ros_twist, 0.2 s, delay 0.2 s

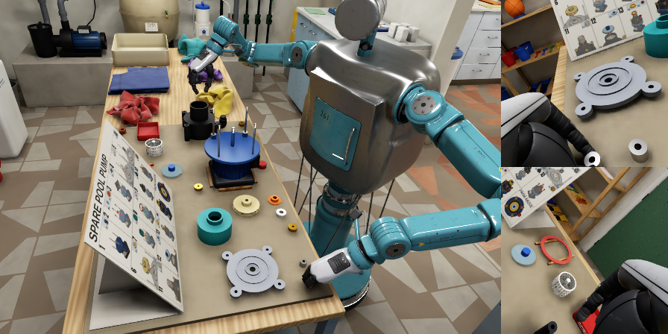R 427 -389 214, -1 0 -100, 100 0 -1, 10, tips 15 29 124, 16 65 125, 6 43 74. L 498 327 28, -3 -34 -94, -100 8 0, 4, tips 15 -32 124, 16 -59 126, 6 -44 69. Base. Camera 954 649 735, -48 -65 -59, -83 55 7

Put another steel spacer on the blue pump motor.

right_twist: {linear: {x: 0.000, y: 0.000, z: 0.000}, angular: {x: 0.00, y: 0.00, z: 0.00}}
right_gripper: {position: 0.010}
right_thumb: {thumb_x: 0.000, thumb_y: 0.000, thumb_z: 0.000}
right_index: {index_x: 0.000, index_y: 0.000, index_z: 0.000}
right_middle: {middle_x: 0.000, middle_y: 0.000, middle_z: 0.000}
left_twist: {linear: {x: 0.007, y: -0.076, z: 0.148}, angular: {x: 0.00, y: 0.00, z: -0.05}}
left_gripper: {position: 0.000}
left_thumb: {thumb_x: 0.000, thumb_y: 0.000, thumb_z: 0.000}
left_index: {index_x: 0.000, index_y: 0.000, index_z: 0.000}
left_middle: {middle_x: 0.000, middle_y: -0.001, middle_z: -0.009}
cmd_vel: {linear: {x: 0.000, y: 0.000}, angular: {z: 0.00}}
